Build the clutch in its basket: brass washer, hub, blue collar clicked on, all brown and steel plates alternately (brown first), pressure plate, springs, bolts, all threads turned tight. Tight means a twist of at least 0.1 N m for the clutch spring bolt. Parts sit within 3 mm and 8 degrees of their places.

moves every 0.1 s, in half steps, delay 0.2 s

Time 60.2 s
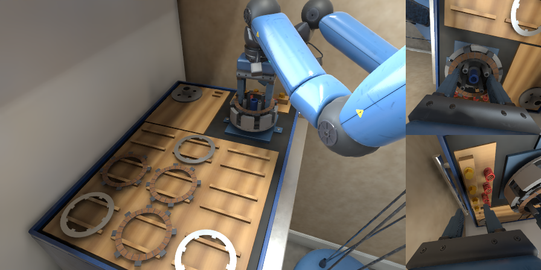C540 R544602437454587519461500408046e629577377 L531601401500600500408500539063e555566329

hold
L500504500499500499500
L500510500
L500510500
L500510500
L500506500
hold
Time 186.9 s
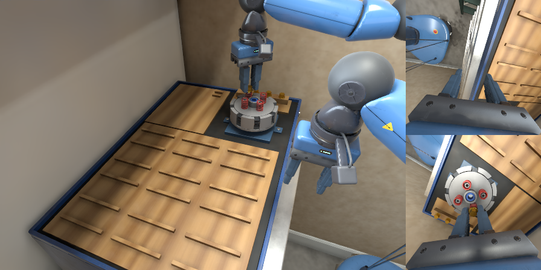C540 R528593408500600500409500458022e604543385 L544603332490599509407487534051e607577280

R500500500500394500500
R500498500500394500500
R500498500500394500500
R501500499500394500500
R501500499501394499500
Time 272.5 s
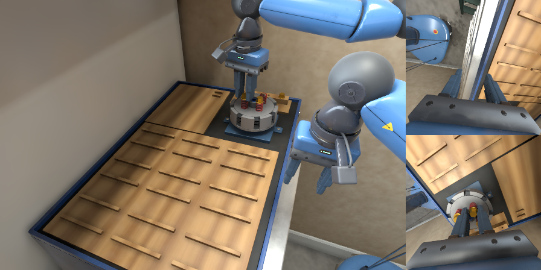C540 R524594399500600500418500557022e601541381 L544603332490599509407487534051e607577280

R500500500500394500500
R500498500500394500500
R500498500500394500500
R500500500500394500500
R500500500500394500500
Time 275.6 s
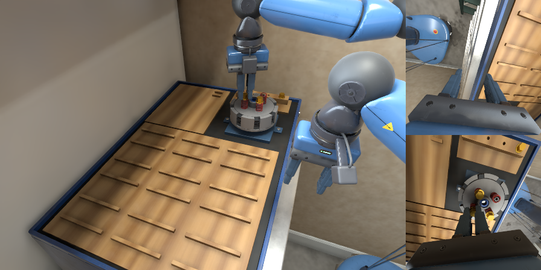C540 R524594399500600500600500493013e601541381 L544603331490599509407487534051e607577280

R500500500500606500500
R500500500500606500500
R500500500500606500500
R500500500500608500500
R500500500500608500500
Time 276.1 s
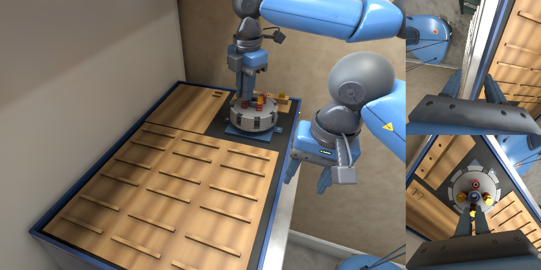C540 R524594399500600500548500412013e602541381 L544603332490599509407487534051e607577280

R500500500500606500500
R501500499500606500500
R501500499500606500500
R501500499500606500500
R501500499500606500500
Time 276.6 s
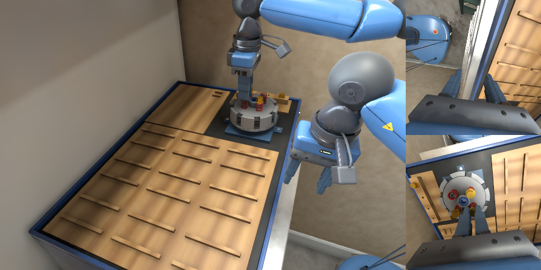C540 R524594399500600500451500413013e602541381 L544603332490599509407487534051e607577280

R500500500500606500500
R500500500500608500500
R500500500500608500500
R500500500500606500500
R500500500500606500500
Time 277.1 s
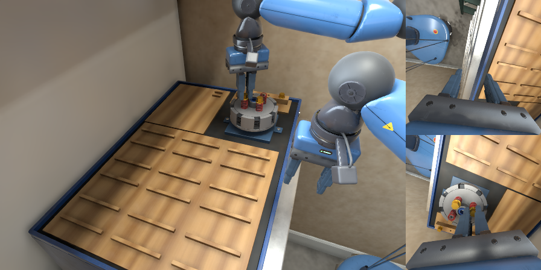C540 R524594399500600500400500496013e601541381 L544603332490599509407487534051e607577280

R500500500500606500500
R500500500500606500500
R500500500500606500500
R500500500500606500500
R500500500500598500510
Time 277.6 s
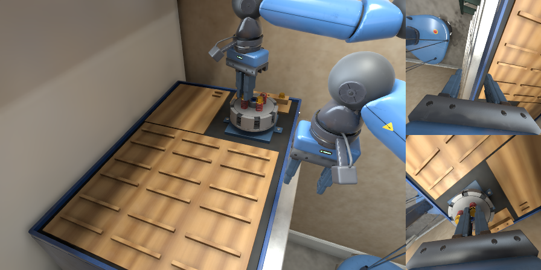C540 R524594399500600500443500582013e601541381 L544603331490599509407487534051e607577280

R500500500500562500509
hold
hold
R500500500500492500500
R500498500500456500500
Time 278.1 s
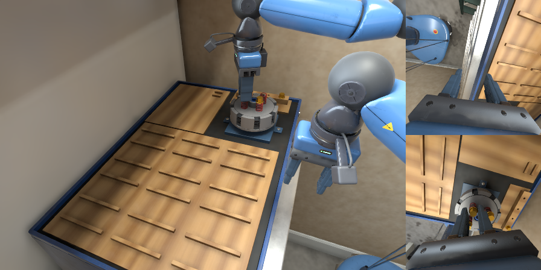C540 R524594399500600500497500600023e601541381 L544603331490599509407487534051e607577280

R501498499500416500500
R501498499500398500500
R500500500500394500500
R500500500499392501500
R500500500500394500500
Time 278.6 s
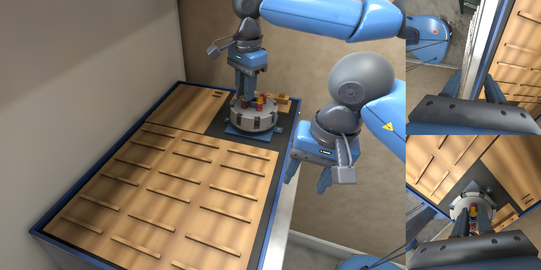C540 R524594399500600500439500579022e601541381 L544603332490599509407487534051e607577280

R500500500500394500500
R501498499500394500500
R501498499500394500500
R500500500500394500500
R500500500500394500500
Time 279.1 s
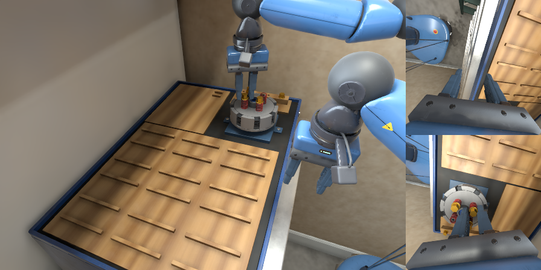C540 R524594399500600500400500490022e602541381 L544603332490599509407487534051e607577280

R500500500500394500500
R500500500500394500500
R500498500500394500500
R500498500500394500500
R500500500500394500500
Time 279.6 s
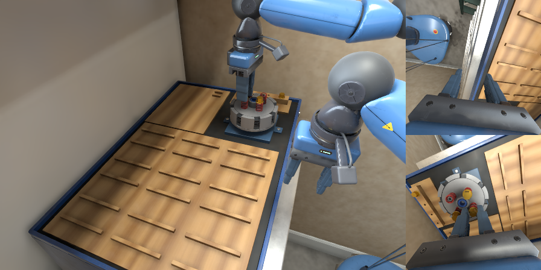C540 R524594399500600500455500411022e601541381 L544603332490599509407487534051e607577280

R501500499500394500500
R501498499500394500500
R500500500500392500500
R500500500500392500500
R501498501501394501500
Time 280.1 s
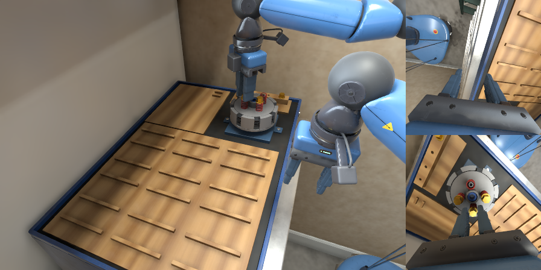C540 R524594399500600500552500414022e601541381 L544603332490599509407487534051e607577280

R500498500501394501500
R500500500500394500500
R500500500500394500500
R500500500500394500500
R501500499500402500486
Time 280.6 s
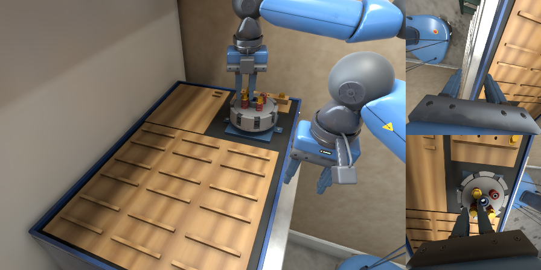C540 R524594399500600500600500498022e602541381 L544603332490599509407487534051e607577280

R501498499500438500500
R500500500500478500500
R500500500
hold
hold
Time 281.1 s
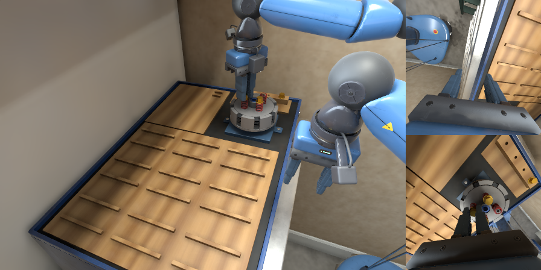C540 R524594399500600500585500553014e602541381 L544603332490599509407487534051e607577280

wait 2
R500498500500544500504
R500498500500590500500
R500498500500606500500
R500498500500606500500
R500498500500606500500
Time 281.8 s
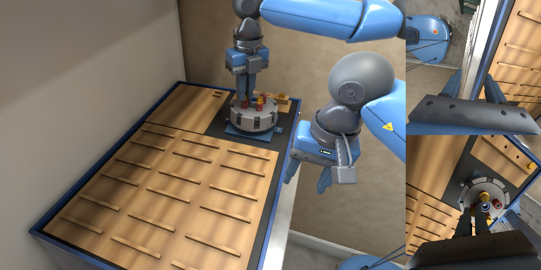C540 R524594399500600500597500522013e602541381 L544603332490599509407487534051e607578280

R500498500500606500500
R500498500500606500500
R500498500500606500500
R500498500500606500500
R500498500500606500500
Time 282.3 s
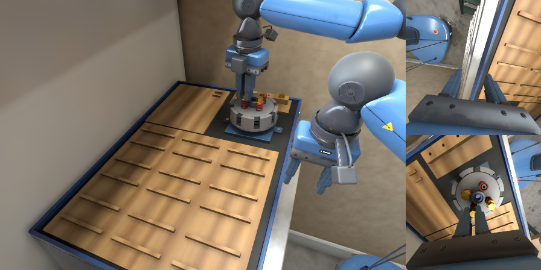C540 R524594399500600500571500430013e602541381 L544603332490599509407487534051e607577280

R500498500500608500500
R500498500500606500500
R500498500500606500500
R500498500500606500500
R501498499500606500500
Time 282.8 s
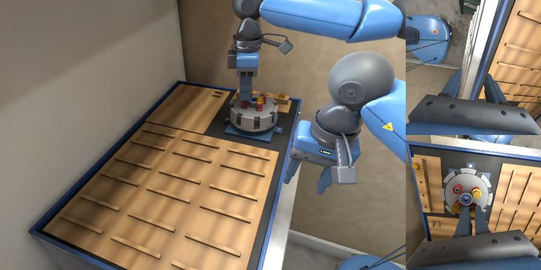C540 R524594399500600500479500402013e602541381 L544603332490599509407487534051e607577280

R501498499500606500500
R500498500500606500500
R500498500500608500500
R500498500500608500500
R500498500500606500500
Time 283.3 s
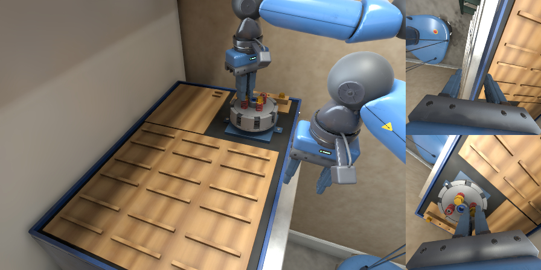C540 R524594399500600500406500465013e601541381 L544603332490599509407487534051e607577280

R500498500500606500500
R500498500500606500500
R500498500500606500500
R500498500500606500500
R500498500500606500500
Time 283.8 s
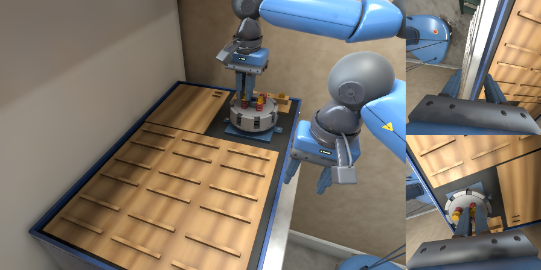C540 R524594399500600500421500561013e601541381 L544603332490599509407487534051e607577280

R500498500500600500510
R500498500500562500509
R500498500500522500500
hold
hold
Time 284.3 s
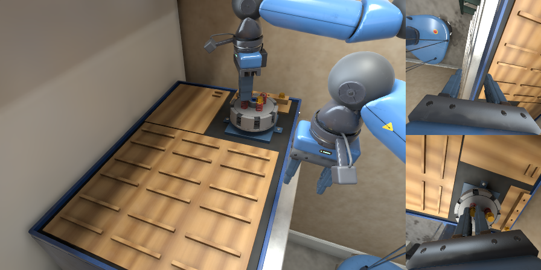C540 R524594399500600500495500600013e601541381 L544603332490599509407487534051e607577280

hold
R501500499500492500500
R501500499500454500500
R501500499500414500500
R500500500500398500500
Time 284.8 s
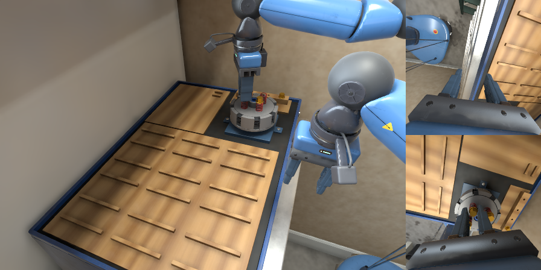C540 R524594399500600500490500599022e601541381 L544603332490599509407487534051e607577280

R500500500500396500500
R500498500500394500500
R500498500500394500500
R500500500500394500500
R500500500500394500500
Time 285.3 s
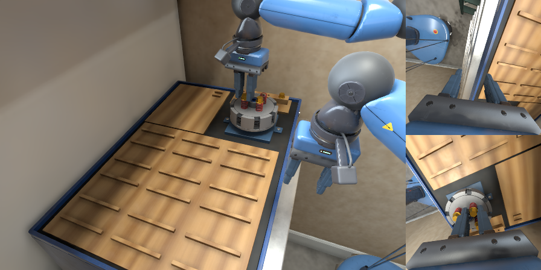C540 R524594399500600500412500548022e601541381 L544603332490599509407487534051e607577280

R501500499500394500500
R501498499500392500500
R500500500500392500500
R500500500500394500500
R500498500500394500500
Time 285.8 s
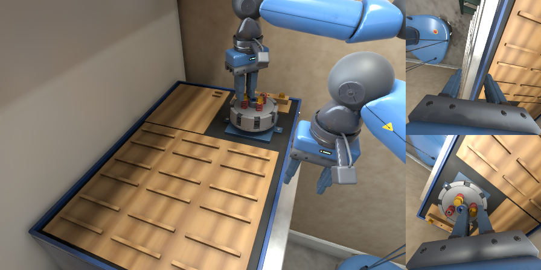C540 R524594399500600500413500451022e602541381 L544603332490599509407487534051e607577280

R500498500500394500500
R501500501500394500500
R501500501500394500500
R501500499500394500500
R501500499500394500500
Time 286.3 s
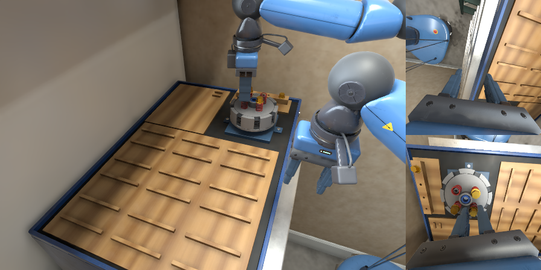C540 R524594399500600500494500400022e602541381 L544603332490599509407487534051e607577280

R500500500500394500500
R500498500500394500500
R500498500500394500500
R500500500500394500500
R500500500500394500500
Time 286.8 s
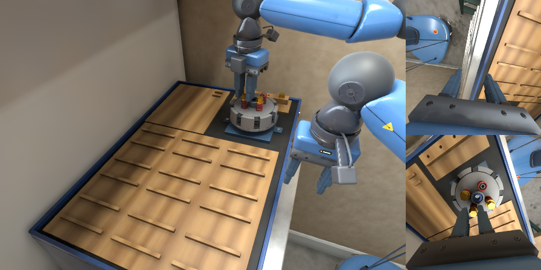C540 R524594399500600500581500442022e602541381 L544603332490599509407487534051e607577280

R500498500501394501500
R501498499501394501500
R501500499500402500478
R500500500500438500500
R500500500500478500500
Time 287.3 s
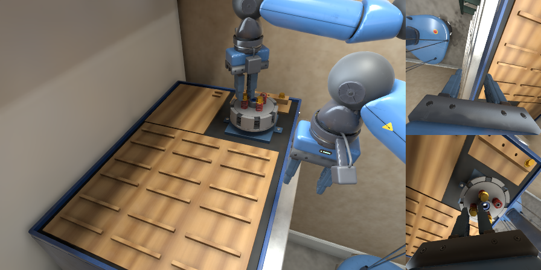C540 R524594399500600500593500537022e602541381 L544603332490599509407487534051e607577280

hold
hold
R500498500
hold
hold
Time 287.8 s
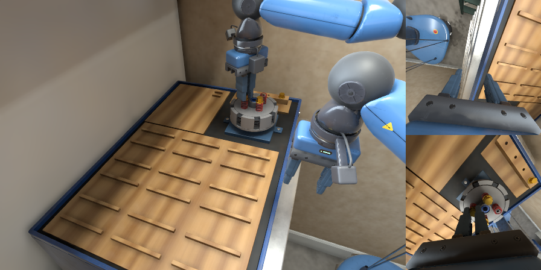C540 R524594399500600500585500553013e602541381 L544603332490599509407487534051e607577280

R500498500500546500500
R500498500500590500500
R500498500500606500500
R500498500500608500500
R500498500500608500500
R500498500500606500500
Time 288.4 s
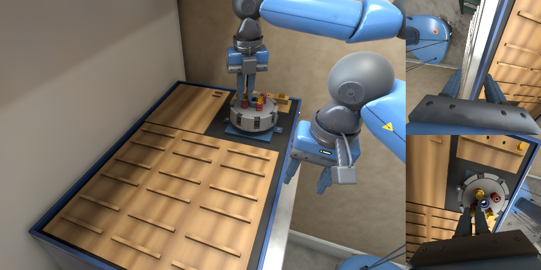C540 R524594399500600500600500492013e602541381 L544603332490599509407487534051e607578280

R500498500500608500500
R500498500500608500500
R500498500500608500500
R500498500500608500500
R500498500500608500500
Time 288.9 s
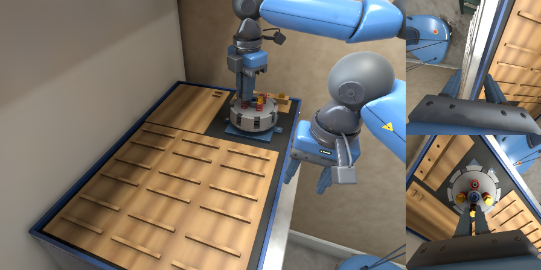C540 R524594399500600500545500411013e602541381 L544603332490599509407487534051e607577280

R500498500500606500500
R501498499500608500500
R501498499500608500500
R501498499500608500500
R501498499500608500500
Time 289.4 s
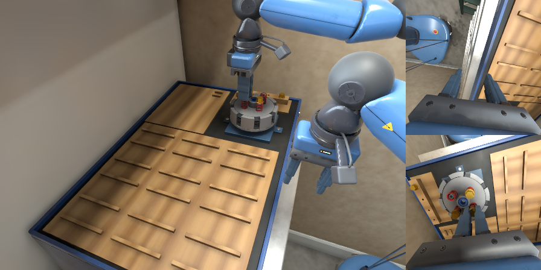C540 R524594399500600500447500415013e602541381 L544603332490599509407487534051e607578280

R500498500500608500500
R500498500500608500500
R500498500500608500500
R500498500500604500500
R500498500500584500500
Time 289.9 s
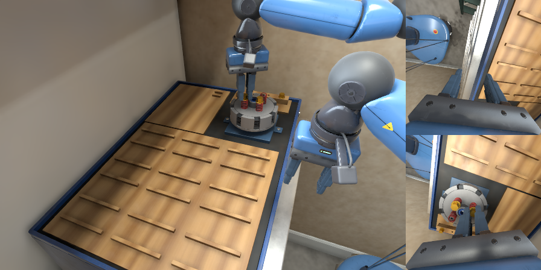C540 R524594399500600500400500500013e601541381 L544603332490599509407487534051e607577280

R499498499500562500500
R499498499500552500500
R499498499499550501500
R500498500500552500500
R500498500500550500500
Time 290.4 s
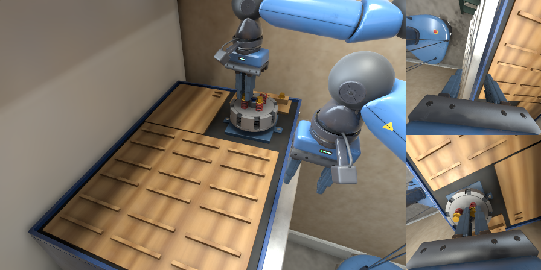C540 R524594399500600500422500563013e601541381 L544603332490599509407487534051e607577280

R500498500500532500500
hold
R500498500
hold
hold
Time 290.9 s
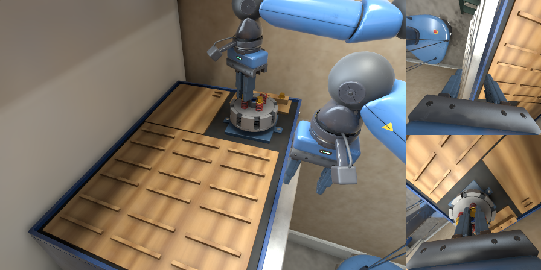C540 R524594399500600500442500581014e602541381 L544603331490599509407487534051e607577280

R500498500500502500511
hold
hold
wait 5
R503492500
R504486502500496500500
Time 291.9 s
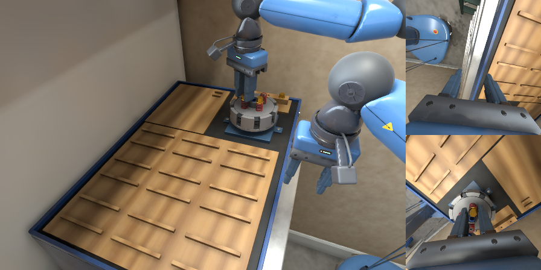C540 R524594399500600500443500582025e601541381 L544603332490599509407487534051e607577280

R508480506500486500500
R516478512500472500500
R527484524500452500500
R538492533500432500500
R549500542500416500500
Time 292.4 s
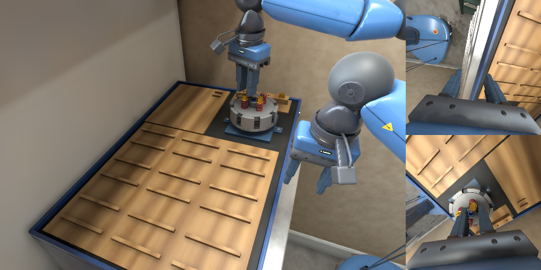C540 R525590401500600500434500575025e603542382 L544603331490599509407487534051e607577280

R555508547500406500500
R557518549500400500500
R557528549501398499500
R557538549501398499500
R555544547500398500500
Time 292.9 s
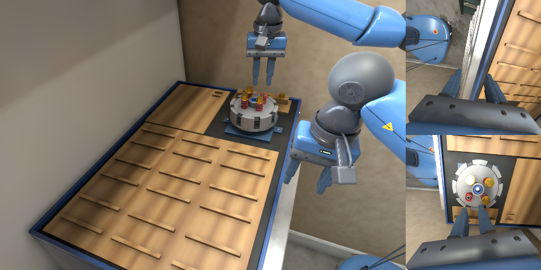C540 R539591412499600500400499505025e612551386 L544603332490599509407487534051e607577280

R553546547500402500500
R550544544501410499500
R540536536501426499500
R530530524500444500500
R518520514500468500500
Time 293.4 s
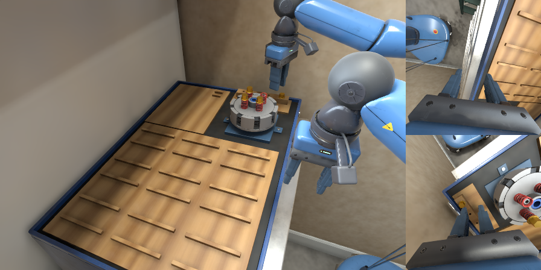C540 R553603425500600500436500424025e624559390 L544603332490599509407487534051e607577280

R508510506500486500500
R503504503500494500500
hold
hold
R500500500
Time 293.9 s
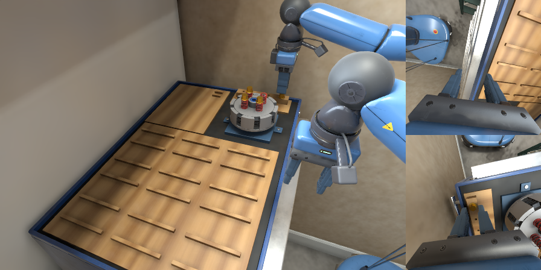C540 R558608429500600500460500408025e627561391 L544603332490599509407487534051e607577280

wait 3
R501508499
R504518499
R503522500
R503520500
R501512499
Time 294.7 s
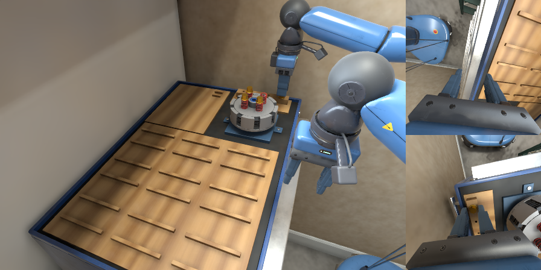C540 R558611429500600500460500408025e627561390 L544603331490599509407487534051e607577280

R500504500
hold
R500498500500498500482
hold
hold
hold
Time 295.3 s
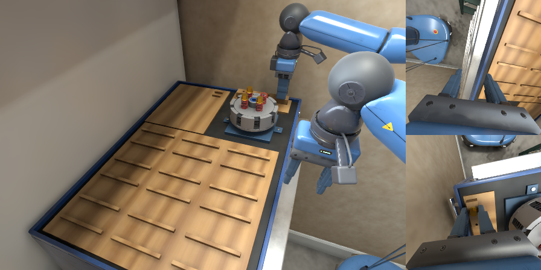C540 R558613429500600500461500408025e628562390 L544603332490599509407487534051e607577280

hold
hold
hold
hold
R501492499
R500484497500496500500
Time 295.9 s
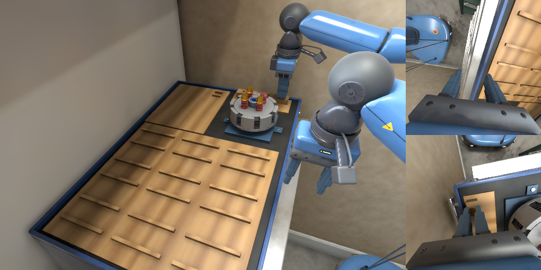C540 R558613429500600500461500408013e628562390 L544603332490599509407487534051e607577280

R496474496500486500500
R492466491500472500500
R487466482500450500500
R482468473500430500500
R476470467500412500500
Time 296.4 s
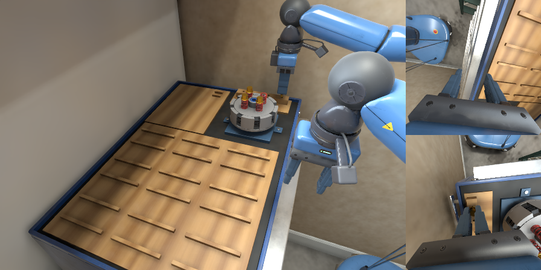C540 R558608428500600500472500404013e627561390 L544603332490599509407487534051e607577280

R474472462500400500500
R473472460500396500500
R474472462500394500500
R472472463500394500500
R474472462500394500500
